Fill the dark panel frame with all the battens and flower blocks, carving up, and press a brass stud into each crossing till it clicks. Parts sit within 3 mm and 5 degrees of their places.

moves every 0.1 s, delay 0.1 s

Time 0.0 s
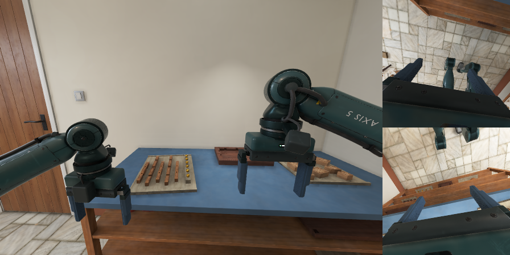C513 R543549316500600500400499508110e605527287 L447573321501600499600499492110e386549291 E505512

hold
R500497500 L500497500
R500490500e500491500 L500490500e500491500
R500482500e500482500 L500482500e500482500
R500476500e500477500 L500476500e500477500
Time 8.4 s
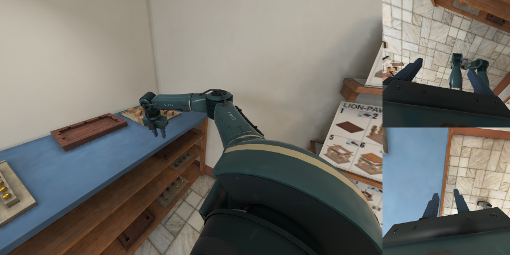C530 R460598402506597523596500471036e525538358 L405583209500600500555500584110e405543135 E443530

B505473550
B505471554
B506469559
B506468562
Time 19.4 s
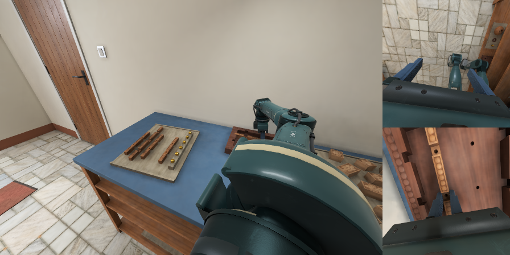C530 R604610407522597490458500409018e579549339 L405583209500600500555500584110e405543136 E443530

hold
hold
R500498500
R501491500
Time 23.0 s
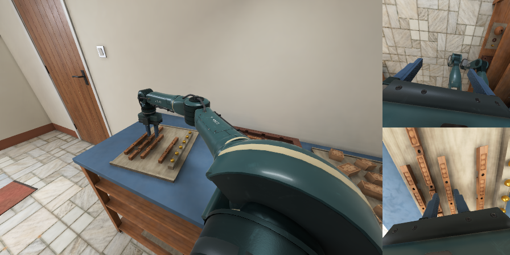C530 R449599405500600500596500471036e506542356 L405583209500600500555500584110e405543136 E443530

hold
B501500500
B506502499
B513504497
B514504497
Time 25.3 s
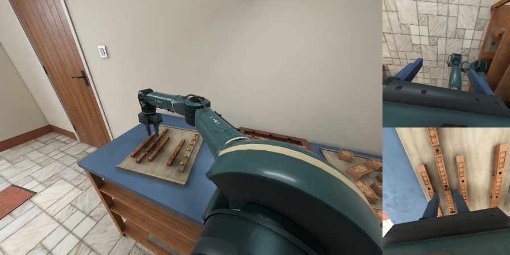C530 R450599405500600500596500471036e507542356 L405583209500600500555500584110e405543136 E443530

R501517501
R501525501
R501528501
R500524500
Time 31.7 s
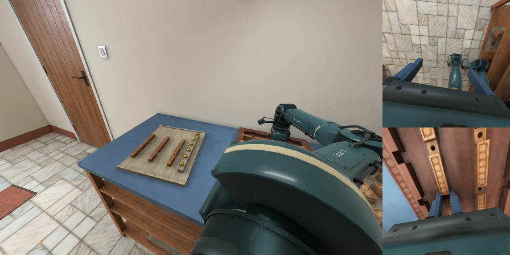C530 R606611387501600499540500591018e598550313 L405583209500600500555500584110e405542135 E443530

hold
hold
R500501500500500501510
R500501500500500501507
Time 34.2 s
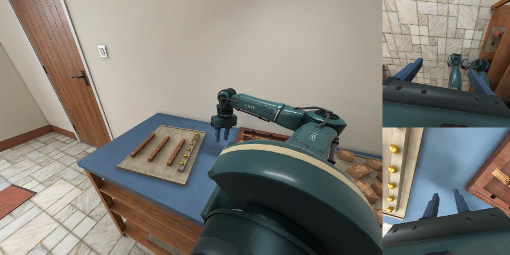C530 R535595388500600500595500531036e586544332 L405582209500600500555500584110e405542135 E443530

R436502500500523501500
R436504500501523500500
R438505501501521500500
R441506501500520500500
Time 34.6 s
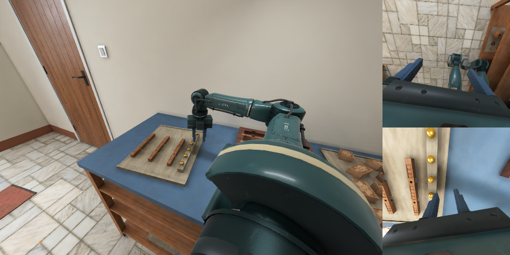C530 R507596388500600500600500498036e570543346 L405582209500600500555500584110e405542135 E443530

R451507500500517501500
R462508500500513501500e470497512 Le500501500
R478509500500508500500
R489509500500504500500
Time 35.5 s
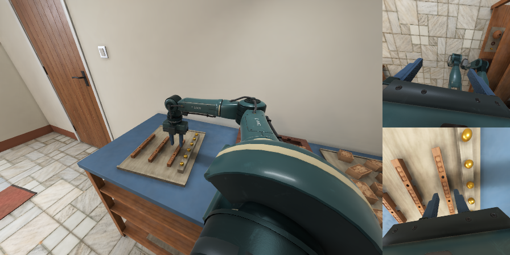C530 R483602388500600499595500470036e551544355 L405583209500600500555500584110e405543136 E443530

hold
R499506499500500500492
R499513498
R499520498
R499522500
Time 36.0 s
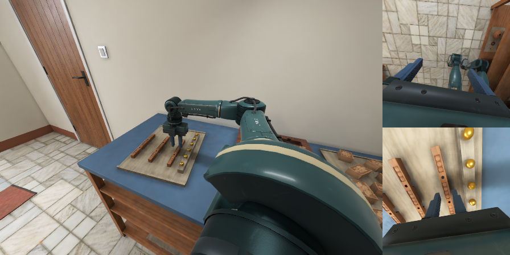C530 R483605388500600499595500470028e551544355 L405583209500600500555500584110e405543136 E443530

R500519500
R500513500
R500506500
hold
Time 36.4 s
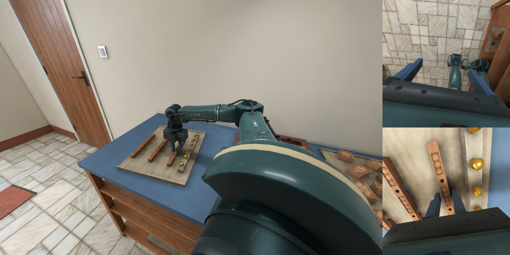C530 R482613388500600499595500470028e550546355 L405583209500600500555500584110e405543135 E443530

hold
R500500500501500500481
hold
R500500500500500500500
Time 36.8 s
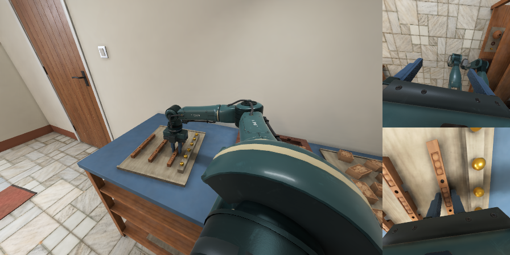C530 R482613388500600500596500470020e550546355 L405583209500600500555500584110e405543136 E443530

hold
hold
R500500500
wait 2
R500491500
R500482500
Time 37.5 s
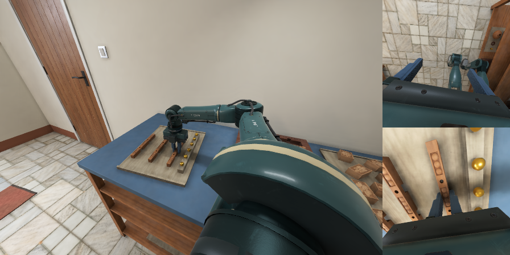C530 R482613388500600500596500470017e550546355 L405583209500600500555500584110e405543136 E443530

R500474500
R502472500
R511477501
R524483502
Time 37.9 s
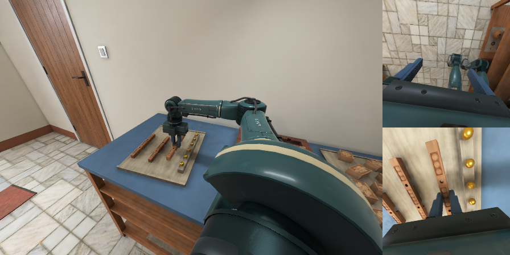C530 R483602388500600500596500470017e551544355 L405583209500600500555500584110e405543136 E443530

R541488503500501500500
R555490504500502500500
R562493504e544502476
R564495504499501500500e542504474
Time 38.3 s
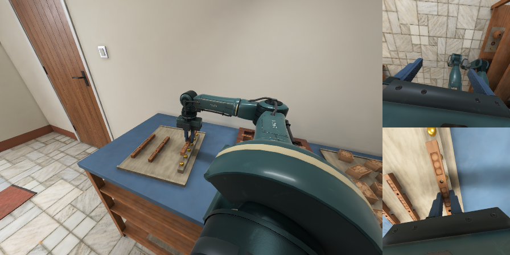C530 R502597389500600500595501469017e564543349 L405583209500600500555500584110e405543136 E443530

R564496504499502500500e538505471 Le499497500
R564497504500502500500e534503472
R564498505500502499500e530505471
R565499505500502499500
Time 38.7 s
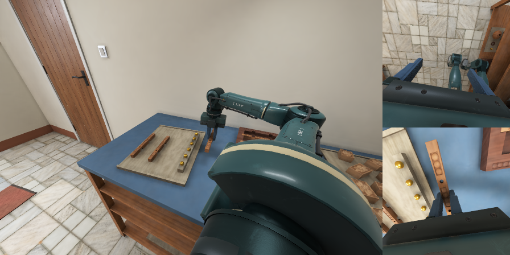C530 R530595391499600500594501466017e581544337 L405583209500600500555500584110e405542136 E443530

R564499505
R565500504500502499500
R564500505
R564501505500502500500e512502482
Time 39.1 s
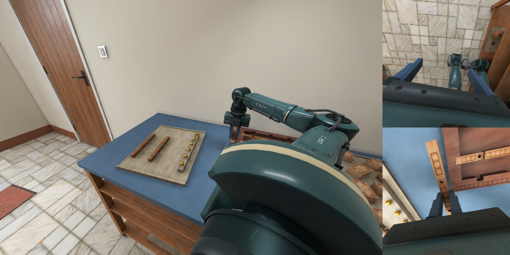C530 R558595393500600500593500464017e591545326 L405583209500600500555500584110e405542135 E443530

R564502505500502500500e509505485
R564503505500502500500
R563504505
R562505505501502499500
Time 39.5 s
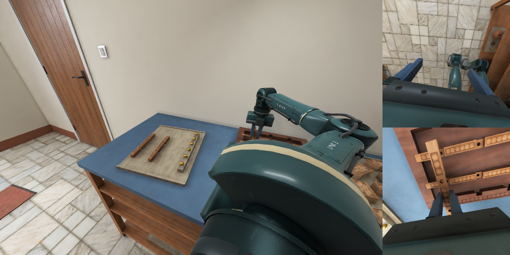C530 R585595394499600499592501462017e594546320 L405583209500600500555500584110e405542135 E443530

R554506504
R544507504
R529509503500501499500e495505508
R516510502e497505505
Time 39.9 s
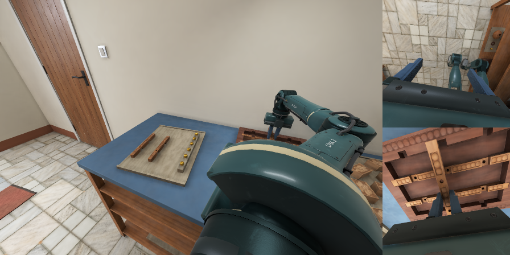C530 R607598395500600500592500460017e594545321 L405583209500600500555500584110e405542135 E443530

R506509502e498503503
R501506501500500500500
R499505501
R500506500
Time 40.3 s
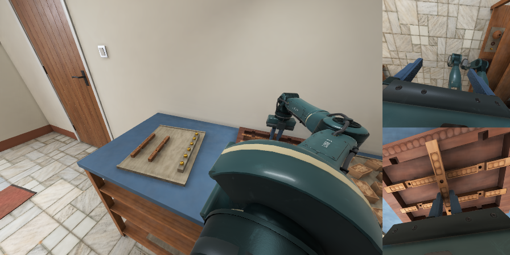C530 R610602396500600500591500459017e593546322 L405582209500600500555500584110e405542136 E443530

hold
hold
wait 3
R500505500
R499509500
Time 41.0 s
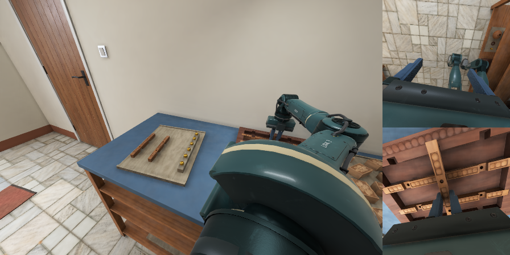C530 R610603396500600500591500459017e593547322 L405582209500600500555500584110e405542135 E443530

R499512500
R500512500
R499513500
R499513500
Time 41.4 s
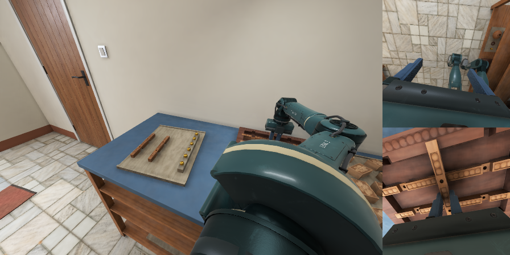C530 R610607396500600500591500460017e593548323 L405582209500600500555500584110e405542136 E443530

R499508500
hold
hold
R500502500500500500510
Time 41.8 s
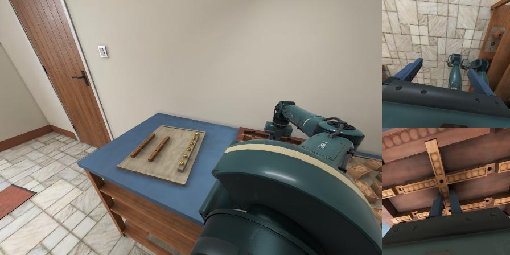C530 R610610396500600500591500460017e593549323 L405583209500600500555500584110e405542136 E443530

R500502500500500500508
R500501501
hold
R500498500
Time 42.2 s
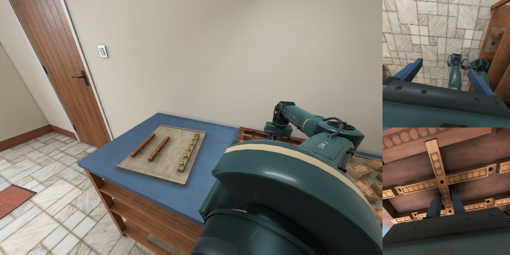C530 R610611396500600500591500460025e593549323 L405582209500600500555500584110e405542135 E443530

R500491500
R500483500
R500476500
R499474500500500500511e501493499
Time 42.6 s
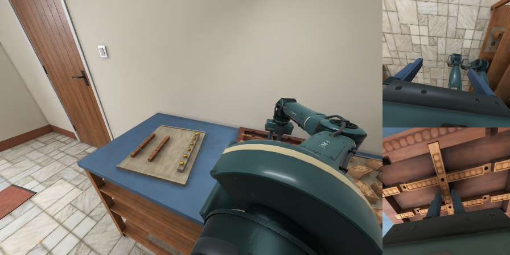C530 R610606396500600500591500460025e593548322 L405582209500600500555500584110e405542135 E443530

R490479499e502498497
R477486499500499500500e504497495
R459490500e503498494
R446492499500499500500e502500497
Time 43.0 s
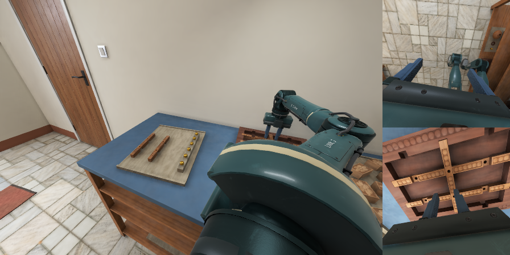C530 R603597396500600500592500460036e594545321 L405582209500600500555500584110e405542136 E443530

R439494499500499500500e499500502
R437497498499499500500e496501506
R435497499499498501500e492500513
R435498499e490499515
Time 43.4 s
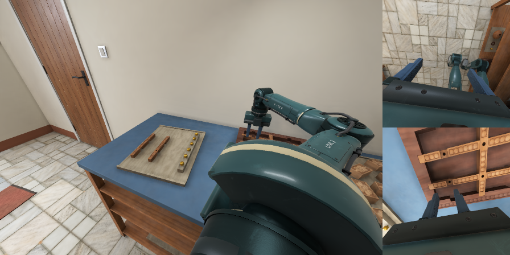C530 R577595396501600500592499462036e594546321 L405583209500600500555500584110e405542135 E443530

R435499500500499500500e487499518
R435499500500499500500e484499521
R436499499500498501500e480500524
R436499499
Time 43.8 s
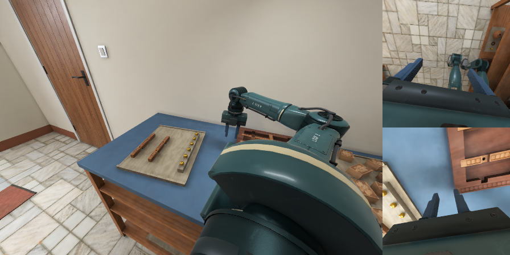C530 R549595396500600500593500463036e588545329 L405583209500600500555500584110e405542135 E443530

R436500499500499500500
R435501499500499500500
R435501500500498500500
R436501500
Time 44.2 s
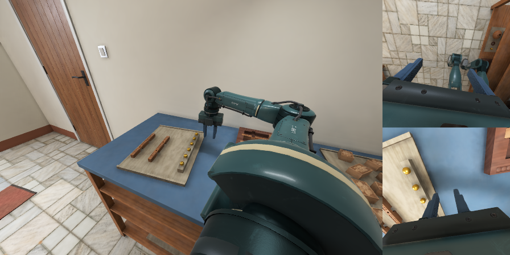C530 R521595395500600500594500465036e577544341 L405583209500600500555500584110e405542135 E443530

R436502500500499501500
R436502499500499501500
R436503499500498500500
R436503500500498500500e448497517 Le501500500
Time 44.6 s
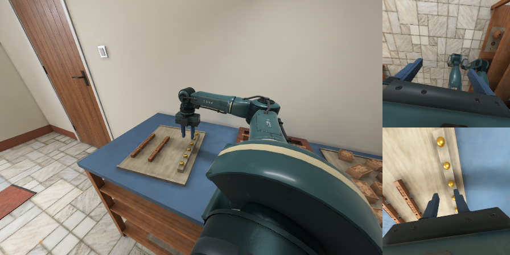C530 R493596395500600500594500467036e559543352 L405583209500600500555500584110e405542135 E443530

R438505500e448497512
R442505499500499501500e448498509
R451507499
R462508500501499501500
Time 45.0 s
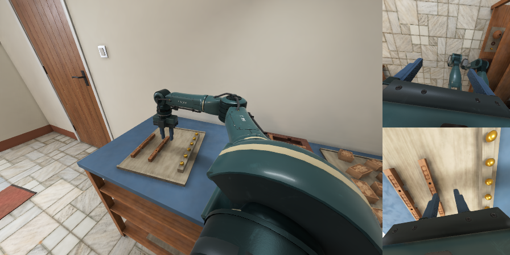C530 R468598395500600499595500469036e536542358 L405583209500600500555500584110e405543135 E443530

R477509500
R490508500
R497505501500500500500
hold
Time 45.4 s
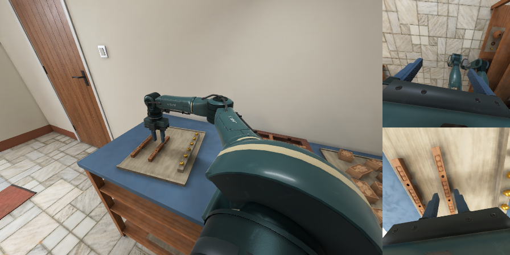C530 R459601395500600500595500470036e526543358 L405583209500600500555500584110e405543136 E443530

hold
hold
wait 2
R500506499500500500492
R501513499500499500500
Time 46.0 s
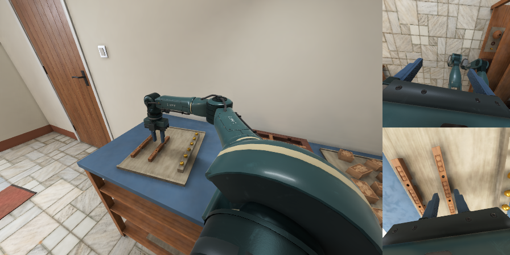C530 R459601395500600500595500470036e525543358 L405583209500600500555500584110e405543136 E443530

R501520500
R500522500
R500519500
R500513500
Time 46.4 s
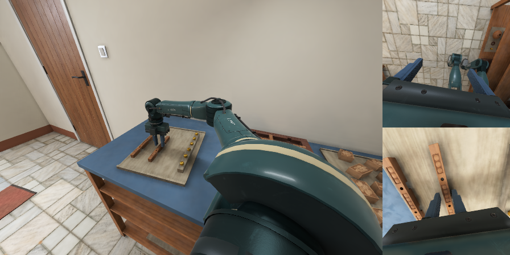C530 R459609395500600500596500471028e525546358 L405583209500600500555500584110e405543135 E443530

R500506500
hold
hold
R500500500500500500481
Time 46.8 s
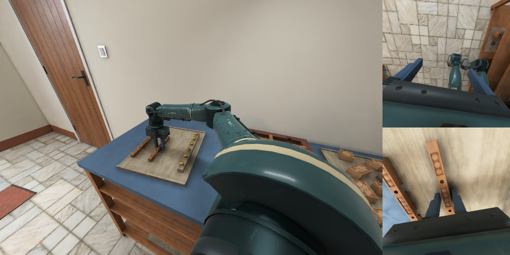C530 R459612395500600500596500471028e525547358 L405583209500600500555500584110e405543136 E443530

hold
hold
hold
hold
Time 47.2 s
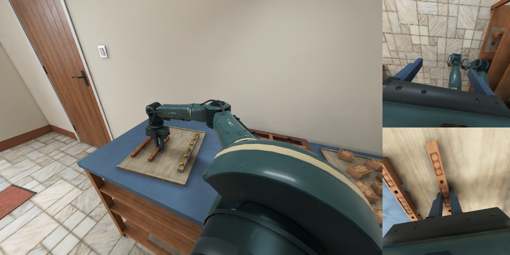C530 R459612395500600500596500471017e525547358 L405583209500600500555500584110e405543136 E443530

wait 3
R500491500
R500481500
R500473500
R502472500
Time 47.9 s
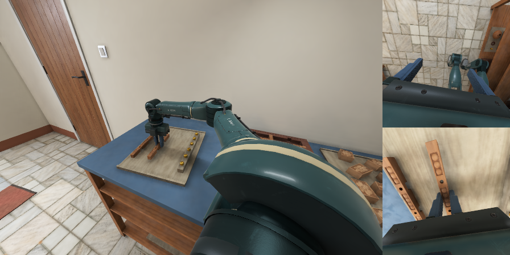C530 R459607395500600500596500471017e525546358 L405583209500600500555500584110e405543136 E443530

R512479501
R526489502500501500500
R543495504
R555496505500502500500
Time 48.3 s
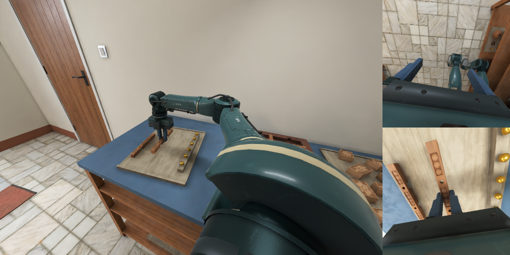C530 R467599396500600500595500470017e531543358 L405583209500600500555500584110e405543136 E443530

R562497505
R565497505500502500500
R565498505
R565499506499502499500
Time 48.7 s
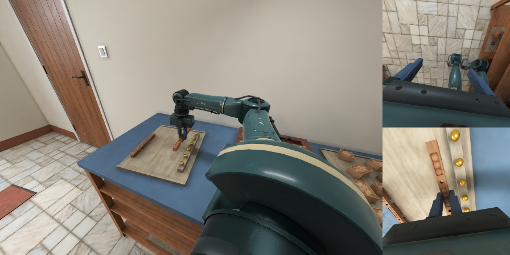C530 R494598398499600501594501467017e553543354 L405583209500600500555500584110e405543135 E443530

R565499506
R564499505500502500500
R564499505
R564500506500502500500e530504477 Le499500500
